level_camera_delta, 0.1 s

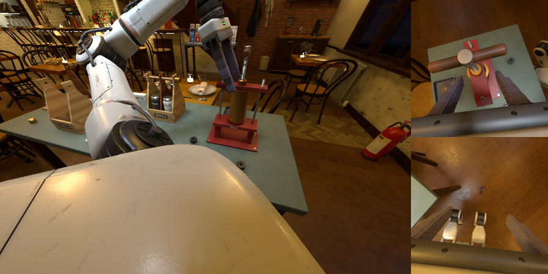R 368 132 -33, 0 100 0, 34 0 -94, 128. L 92 149 445, 43 89 -14, -38 4 -92, 76. Base. Head 70 40. Camera 375, 0 64 77, 100 0 0

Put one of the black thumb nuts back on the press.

R500500500 L455472511518535503495 B500500500 E500500
